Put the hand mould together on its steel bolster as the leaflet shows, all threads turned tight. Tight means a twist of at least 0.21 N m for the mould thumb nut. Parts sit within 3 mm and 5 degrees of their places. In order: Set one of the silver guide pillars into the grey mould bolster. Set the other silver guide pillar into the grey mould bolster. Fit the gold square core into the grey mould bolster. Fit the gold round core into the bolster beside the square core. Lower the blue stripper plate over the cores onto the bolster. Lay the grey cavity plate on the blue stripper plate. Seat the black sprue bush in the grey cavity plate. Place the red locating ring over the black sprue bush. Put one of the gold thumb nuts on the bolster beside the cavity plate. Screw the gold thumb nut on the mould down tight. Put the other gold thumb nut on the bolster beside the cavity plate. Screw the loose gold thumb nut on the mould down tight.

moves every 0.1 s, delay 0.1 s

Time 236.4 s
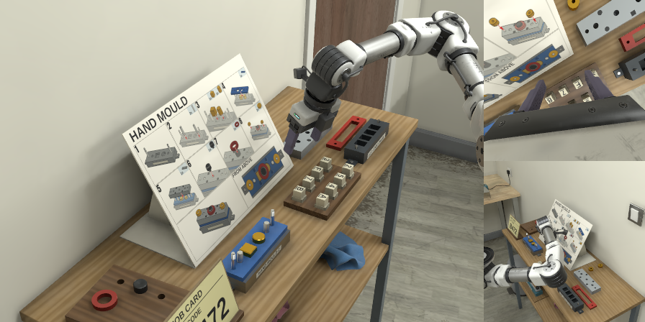C533 R531697568481595526580500560076e615647607

R510501524499519500500
R509502524499520499500
R509502524500520499500
R508502524500519500500
R508503524499519500500
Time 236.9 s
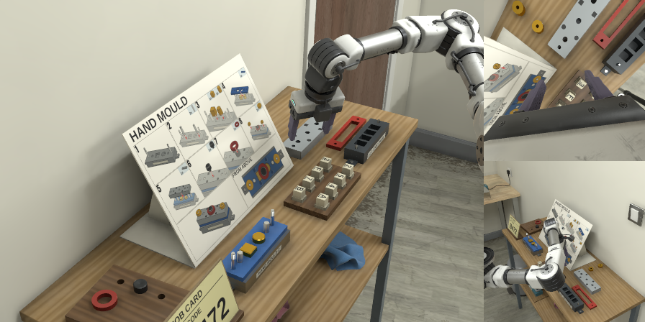C533 R536698581492595530596500527076e620647607

R507504524499519500500
R505504524500519500500
R504504523500518500500
R503505522500517500500
R501505518500514500500
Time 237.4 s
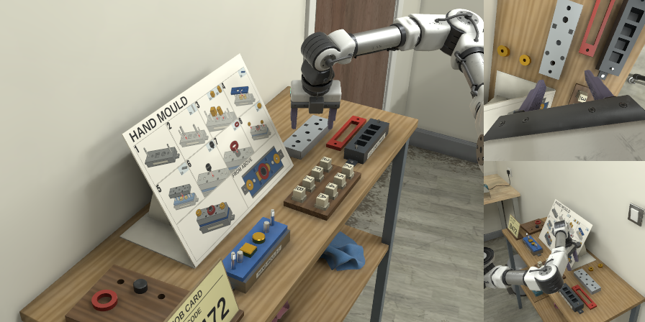C533 R539700594502596529600500493076e623647608

R500504512500509500500
R500502506500504500500
R500500502
hold
R500500499500500500500
hold
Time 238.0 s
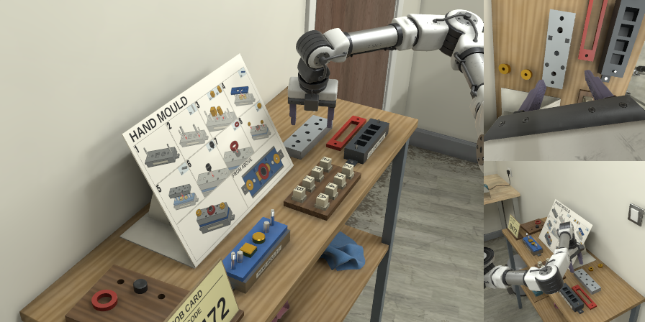C533 R539701597505596529599500484076e622647608

R500500501500501500500
R500503507500505500500
R500506513499509500500
R500509519499514500500
R500511523500517500500
R500514524500517500500
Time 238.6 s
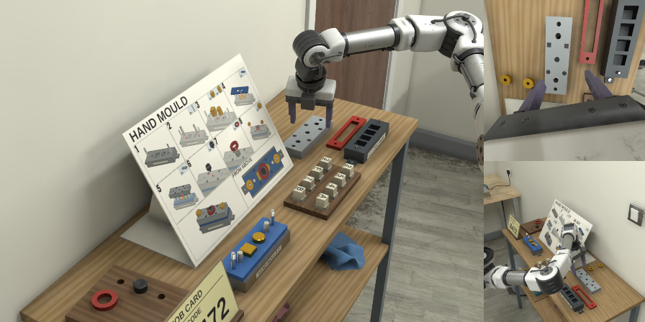C533 R539704604509596527595500468076e621649608

R500516522499516501500
R500516517500512501500
R500513511500508500500
R500508505
R500503501500501500500
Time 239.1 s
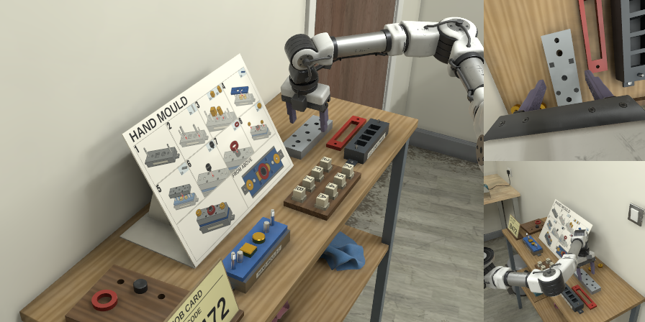C533 R539711613515596523585500447076e620653609

hold
hold
R500508500
R500516500501500500500
R500519499
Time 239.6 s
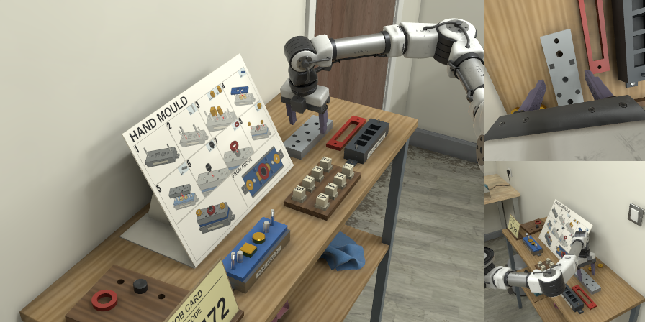C533 R539714613515596524585500447076e620654609

R500516500
R500510500
hold
hold
R500499500500500500460
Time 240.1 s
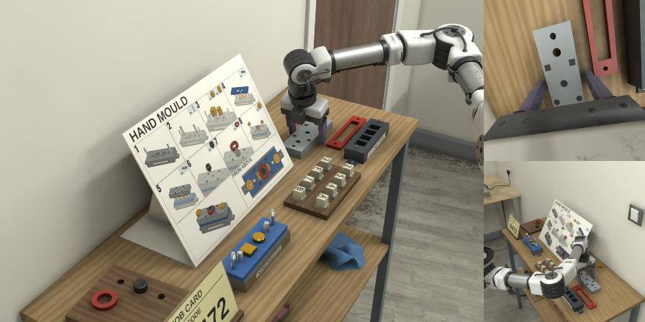C533 R539720613515596524585500447076e620656610

R500500500500500500460
R500500500500500500460
hold
R500500500500500500460
R500500500500500500490
R500500500500500500490
R500500500500500500490
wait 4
R501487499e502498500
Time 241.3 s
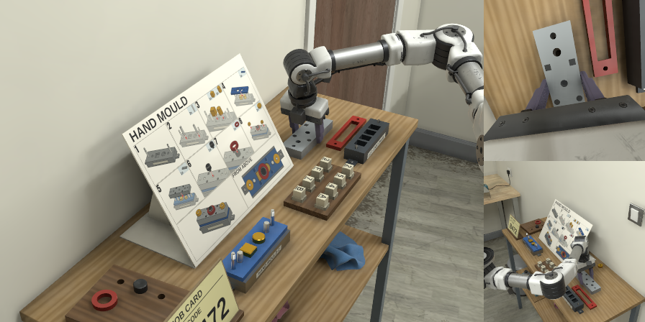C533 R539720613515596524585500447058e620656610

R502475497500498500500
R505466491500492500500
R508463484500487500500
R510466480500484500500
R510471478500482500500
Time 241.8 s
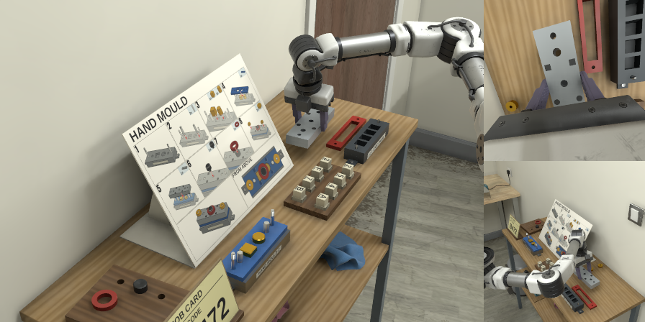C533 R541706608511596526591500459058e625649608

R508477477500481500500
R504482476500481500500
R501486476500481500500
R499488476500481500500
R497491476500481500500
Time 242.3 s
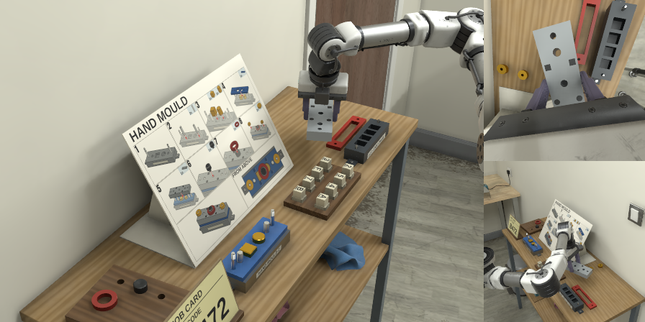C533 R544696595502596528600500494058e629646607

R495492475500481500500
R494494475500482499500
R493494475500482500500
R493495474500481500500
R493496474500481500500
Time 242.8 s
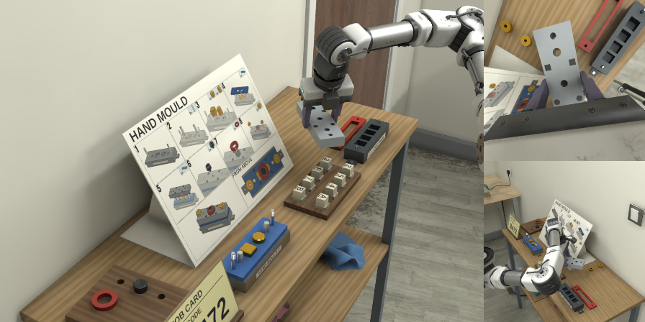C533 R541693582492596527596500529058e626645607

R492497474500481500500e487506501
R491497475500481500500
R491497475500482500500
R491498474500482500500
R491498474500481500500
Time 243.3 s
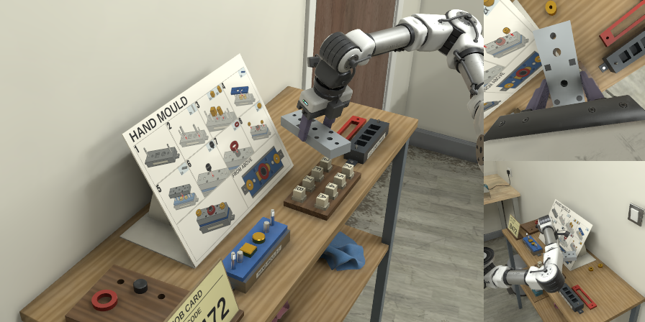C533 R536693568484596523580499560058e618647607

R491498474500481500500
R491498474500481500500
R491498474500481500500
R491498474500482500500
R491499474500482500500
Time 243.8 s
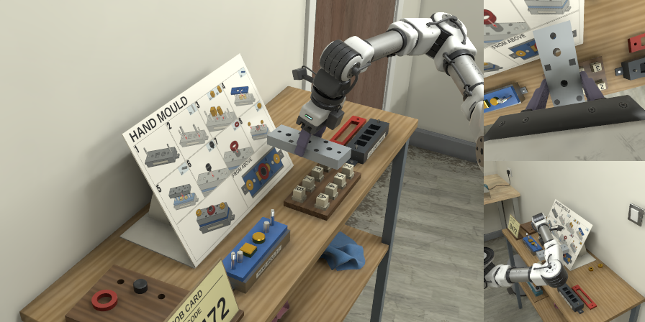C533 R531693554477596515553499585058e609649606

R491499474500481500500
R491498474500481500500
R491498473499481501500
R491498473499481501500
R492498474500482500500
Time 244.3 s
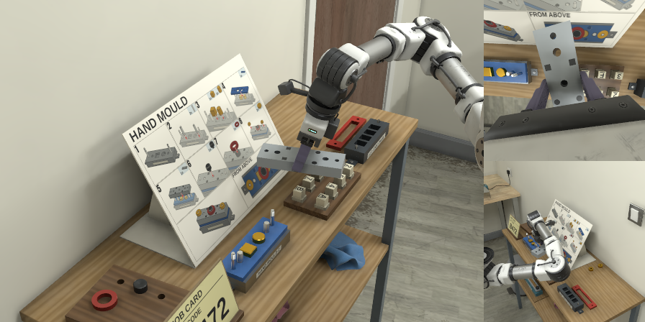C533 R526693540473596506520500598058e599651604

R492498474500482500500e478506493
R492499474500481500500
R492499474500481500500
R492498474500481500500
R492498473500481500500
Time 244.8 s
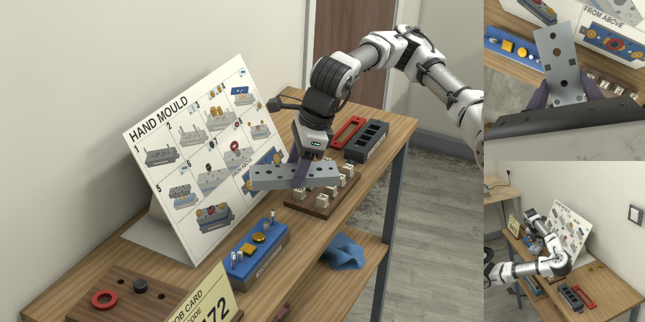C533 R522693526473596496485500599058e588654600

R492498474500482500500
R492498474500482500500
R492498474500481500500
R492498474499481501500
R493499474499481501500
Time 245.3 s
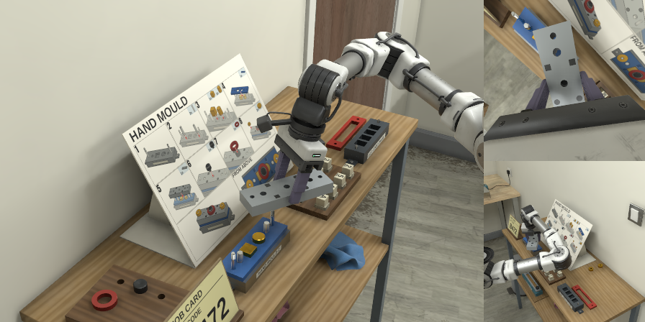C533 R517693512477596487451500587058e576656594

R493499474500482500500
R493500474500482500500
R493501475500481500500
R493503476500482500500
R493505477500483500500
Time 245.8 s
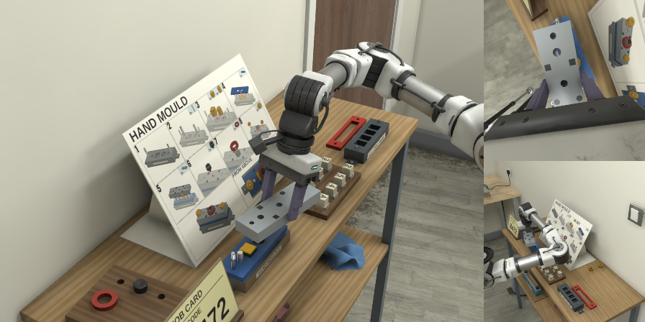C533 R513694498483596480424500565058e565659586

R495508482500487501500e486512488
R497509489499492501500e493512495
R499506495
hold
hold
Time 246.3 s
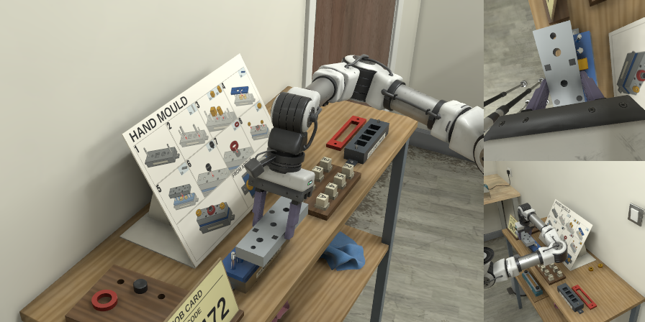C533 R511699491486596476414500551058e561663582

R501498501
hold
hold
R494498504
R487499509
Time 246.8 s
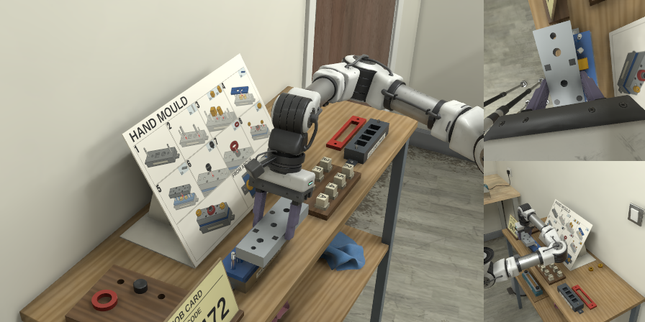C533 R510699491486596476414500551058e562663583

R483500512
R482500512
R485500509
R491500506
R496500503
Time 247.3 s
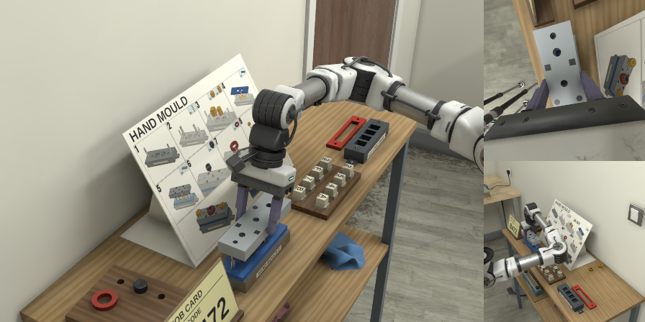C533 R502700496486596476414500551058e561664583

hold
R500498500501500500500
hold
hold
hold
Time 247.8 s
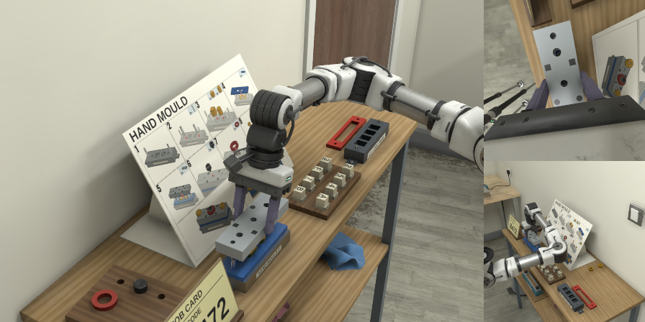C533 R502700497486596477414500551058e561664582

R501500500499500501500
R501502500
R500504500
R500504500
R500503500
R501503500
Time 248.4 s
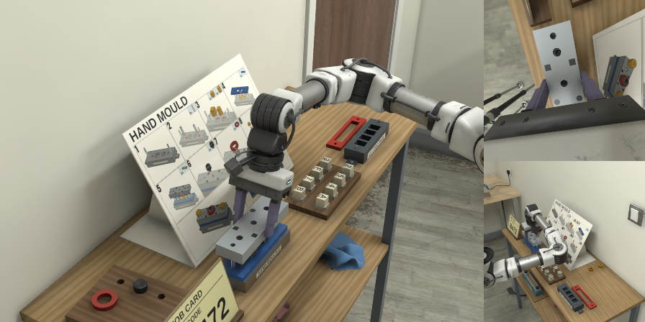C533 R502702497485596477414499551058e562665583

R501503500
R500503500
R500503500
R500504500
R501504500
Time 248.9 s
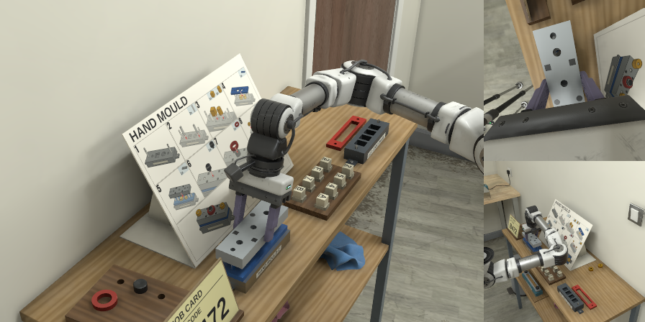C533 R502705497485596477414499551058e562667583

R501504500
R500503500
R500503501
R500503500
R500504500
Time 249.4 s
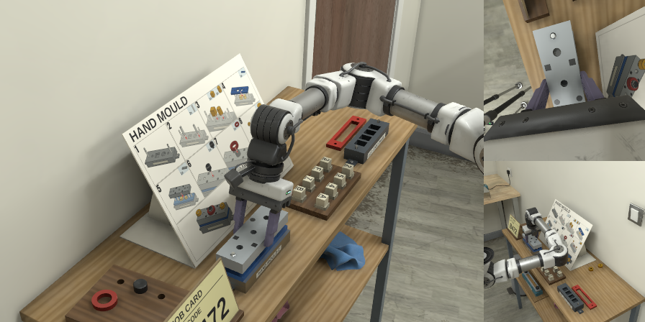C533 R502708497485596477414499551058e562668584

R501504500
R501503500
R500501500
hold
R500500500500500500500
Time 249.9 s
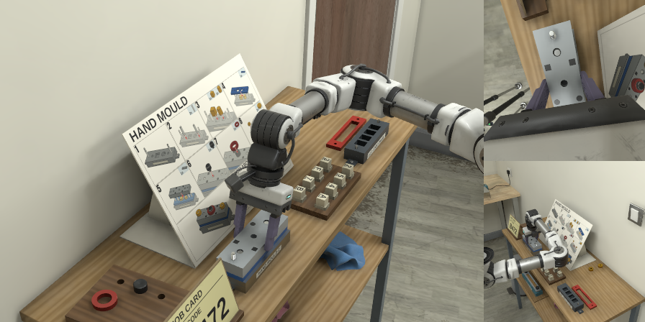C533 R502710497485596476414500551058e562669584

hold
R500498500
hold
hold
hold
R500500500500500500510
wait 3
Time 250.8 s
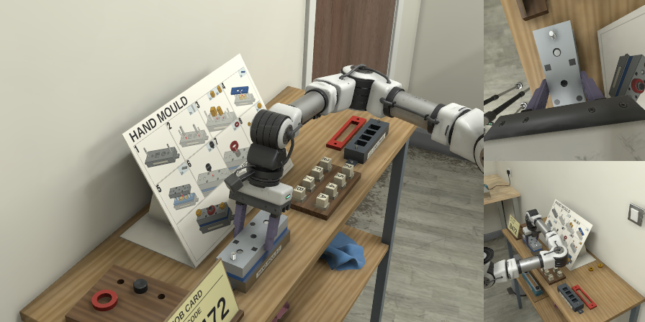C533 R502710497486596476414500551067e562669584

hold
hold
R500489500
R499479500
R492475496499503501500
R483478492499507501478
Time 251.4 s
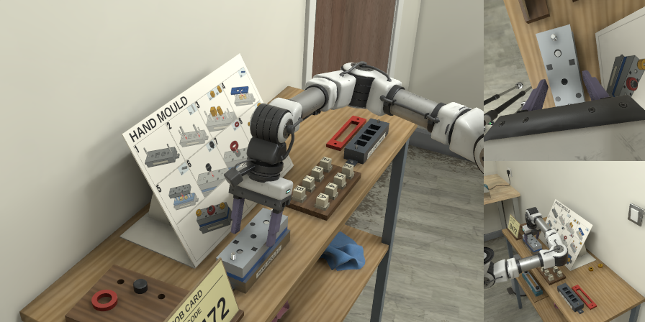C533 R501704497485596476414499552068e561666582

R473485487498512501500
R466491483497515502500
R461496482497516503500
R460499481497517503500
R460501481497517503500
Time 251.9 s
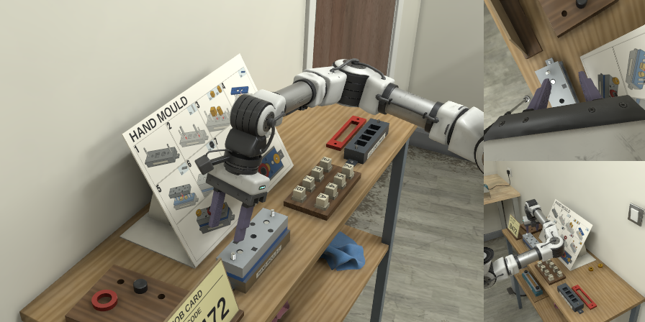C533 R484698488476594477430500571046e552661571

R459501481497517504500
R459501482498517504500
R460502482498518504500
R460505482498517505500
R461508483498516505500
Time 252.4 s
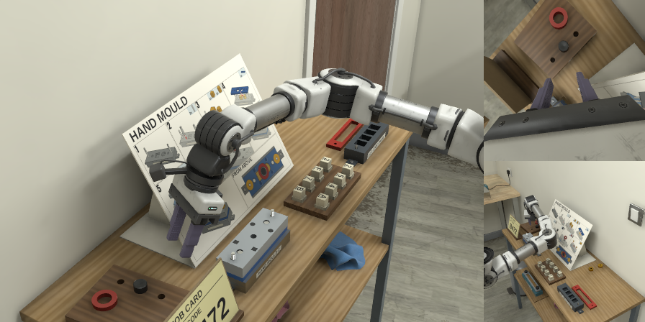C533 R463699478464592482456500590046e544660553

R467513485499514504500
R473516488499512503500
R483519493500508502500
R492518497
R497511500500501501500
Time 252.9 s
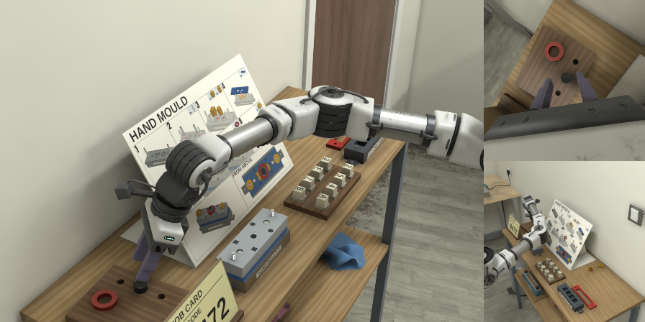C533 R449706472456589489475500597046e539663541

R499504500
hold
hold
R500507500
R500514500501500500500
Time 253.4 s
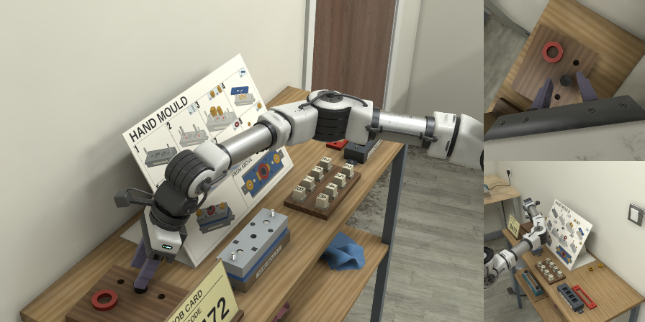C533 R448708472456589489476500597046e539664541

R500516500
R500513500
R500508501
hold
hold
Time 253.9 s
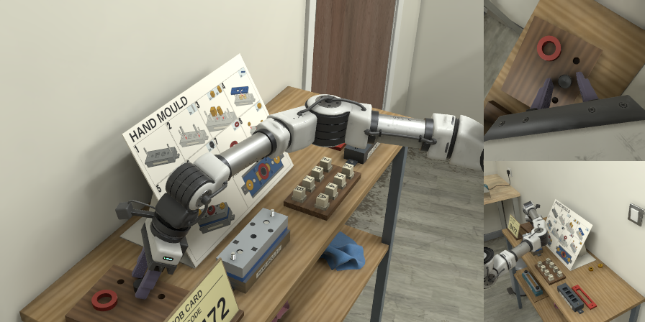C533 R448715472456589490476499597046e539666542

R500499499500500499460
R500499499500500499460
R500500500500500500460
R500500501500500500461
hold
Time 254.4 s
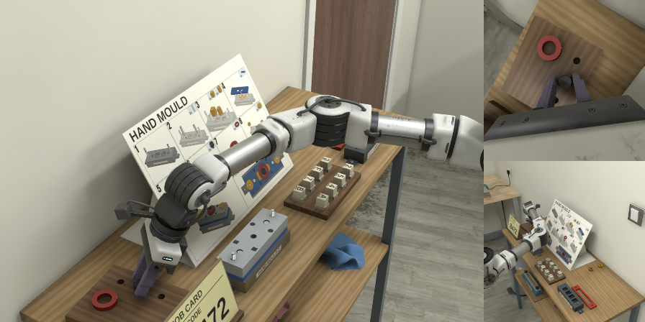C533 R448715472456589490476499597025e539666541

R500500500
hold
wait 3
R500488500
R501476500
R506470503
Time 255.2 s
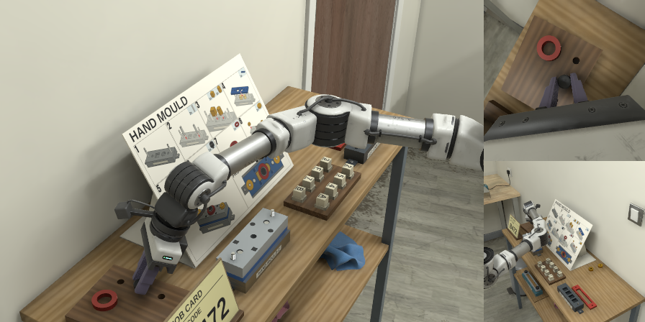C533 R448711472456589490476499597025e539664541

R514471506e505489514
R525477512
R534483517
R542488520500500500500
R546492522499500500500
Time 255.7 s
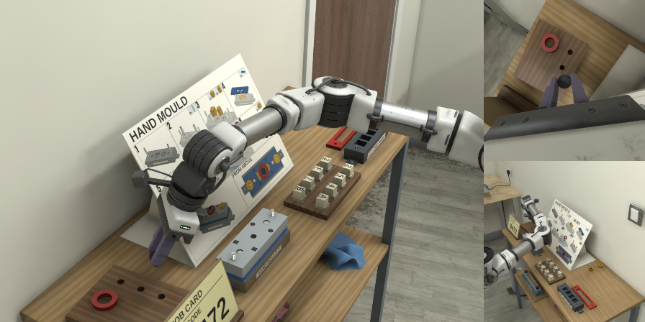C533 R461699478456589490476499597025e545658556

R548494523
R549494523
R549495522
R548497522
R543500521
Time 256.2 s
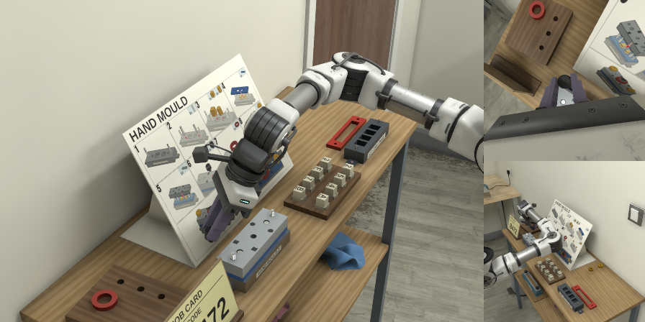C533 R486696490456589489476500597025e558656577

R537503518
R527508512
R516512507
R507509503500500500500
R502503501
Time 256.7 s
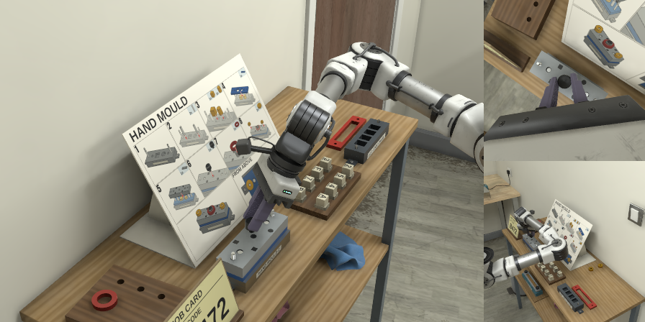C533 R501700497456589489476500597025e565657585

hold
hold
hold
R500502500
R499504500
R499506500
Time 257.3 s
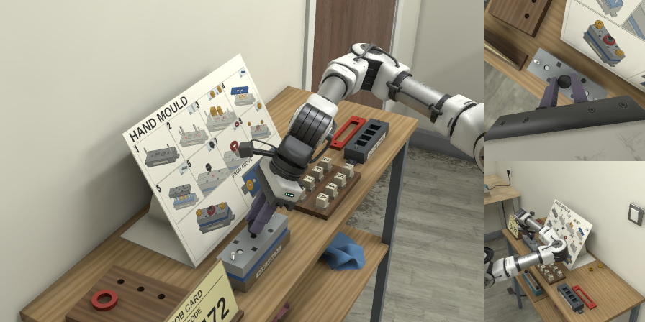C533 R501701497456589489476500597025e565658585

R500506500
R501506500
R500505500
R500505500
hold
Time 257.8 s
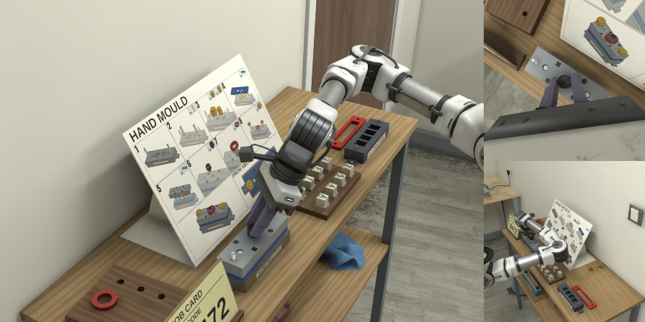C533 R501703497456589489476500597025e565659586

R500500500
hold
hold
hold
hold
hold
R500500500500500500510
R500500500500500500509
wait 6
R500494500
